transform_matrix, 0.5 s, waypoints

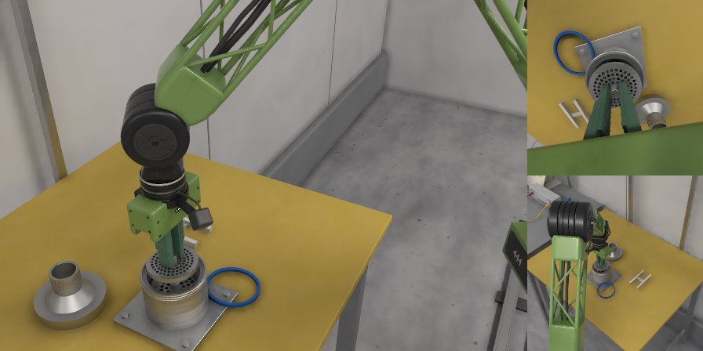R 822 78 107, 0 0 -100, 50 87 0, 15. Camera 694 715 692, -2 -83 -55, -100 2 1
matrix: -0.866 0.500 0.000 0.822 0.500 0.866 0.000 0.078 0.000 0.001 -1.000 0.107; gripper: 0.015

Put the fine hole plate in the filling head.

matrix: -0.869 0.495 -0.001 0.822 0.495 0.869 -0.001 0.078 0.000 -0.001 -1.000 0.104; gripper: 0.000
